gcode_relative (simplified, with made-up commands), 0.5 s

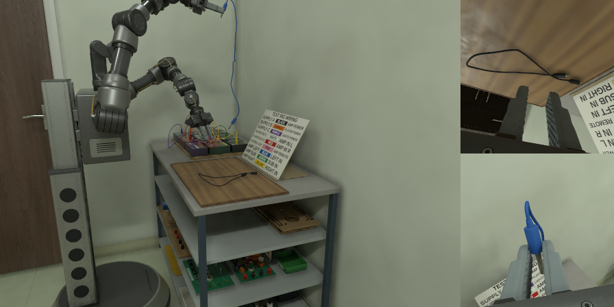R 549 -114 726, 85 -40 -34, -42 -91 1, 14. L 501 -46 173, 21 -55 -81, 95 29 4, 22. Base. Camera 39 -1516 501, 35 90 -26, 93 -36 0

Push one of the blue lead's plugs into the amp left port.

T1 G91 G1 X0.0 Y0.0 Z0.0 A0.0 B0.0 C0.0 S0.2
